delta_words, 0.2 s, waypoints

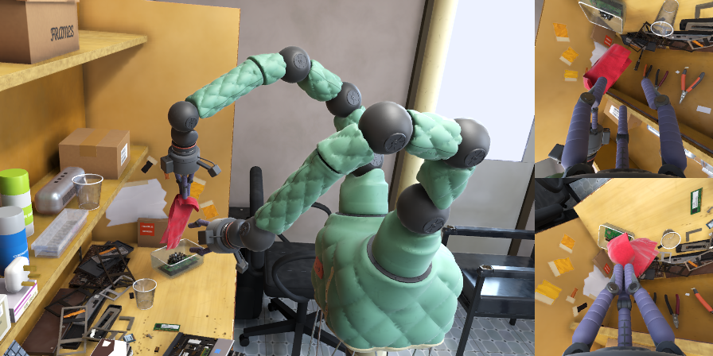R -191 506 1196, -1 96 27, 17 26 -95, 4. L -129 565 1053, -60 44 67, -26 68 -68, 57. Camera 829, 3 35 94, 100 -8 0

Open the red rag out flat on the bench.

R up 4 away 1 ccw 11 open 2 L left 5 down 13 away 8 tipnear 3 cw 8 tipleft 11 close 11
